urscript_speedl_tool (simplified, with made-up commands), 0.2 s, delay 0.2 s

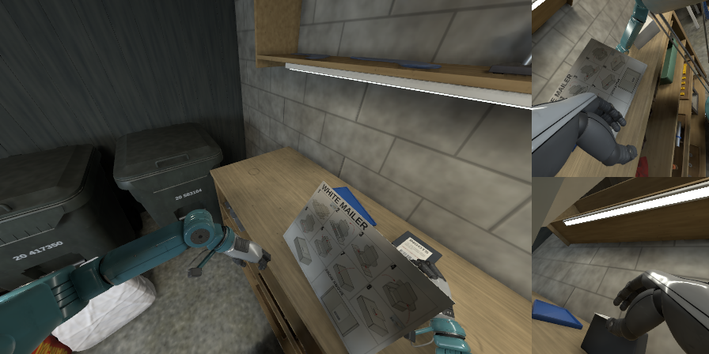R 467 581 274, 4 44 90, 33 -85 41, 24, tips 15 28 124, 21 67 125, 4 68 125. L -42 538 268, 6 99 15, -100 5 6, 37, tips 15 -21 125, 21 -73 125, 4 -73 126. Base. Head 11 37. Camera 674, 0 61 80, 100 0 0

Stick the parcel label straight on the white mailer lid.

right: speedl(in_tool([-0.024, 0.042, 0.088, 0.00, 0.00, 0.00]), a=5)
right: rq_move(185)
right: set_thumb([0.000, 0.000, 0.000])
right: set_index([0.000, 0.000, 0.000])
right: set_middle([0.000, 0.000, 0.000])
left: speedl(in_tool([0.000, 0.000, 0.000, 0.00, 0.00, 0.00]), a=5)
left: rq_move(157)
left: set_thumb([0.000, 0.000, 0.000])
left: set_index([0.000, 0.000, 0.000])
left: set_middle([0.000, 0.000, 0.000])
set_base([0.000, 0.000, 0.00])
set_head([0.00, 0.00])
